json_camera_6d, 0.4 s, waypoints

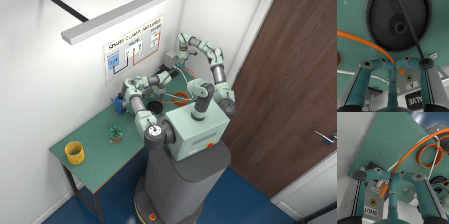R 103 -335 1852, 0 68 73, -56 61 -57, 3, tips 0 -14 133, 3 3 134, -9 5 132. L -92 -108 1804, -27 46 85, -74 46 -49, 3, tips 0 14 134, 4 -2 134, -8 -5 132. Base. Camera 2188, 14 -61 -78
{"right": {"position": [0.103, -0.335, 1.852], "rotation": [0.831, 0.408, -0.378, -0.557, 0.607, -0.567], "gripper": 0.003, "thumb": [0.000, -0.014, 0.133], "index": [0.003, 0.003, 0.134], "middle": [-0.009, 0.005, 0.132]}, "left": {"position": [-0.092, -0.108, 1.804], "rotation": [0.617, 0.759, -0.209, -0.738, 0.465, -0.489], "gripper": 0.003, "thumb": [0.000, 0.014, 0.134], "index": [0.004, -0.002, 0.134], "middle": [-0.008, -0.005, 0.132]}, "base": [0.000, 0.000, 0.000]}

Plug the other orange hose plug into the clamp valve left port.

{"right": {"position": [0.097, -0.332, 1.857], "rotation": [0.723, 0.599, -0.345, -0.677, 0.515, -0.525], "gripper": 0.000, "thumb": [0.000, -0.008, 0.130], "index": [-0.005, -0.002, 0.128], "middle": [-0.004, 0.002, 0.129]}, "left": {"position": [-0.091, -0.108, 1.804], "rotation": [0.616, 0.759, -0.209, -0.738, 0.464, -0.490], "gripper": 0.000, "thumb": [0.000, 0.008, 0.130], "index": [-0.005, 0.003, 0.129], "middle": [-0.005, -0.003, 0.129]}, "base": [0.000, 0.000, 0.000]}
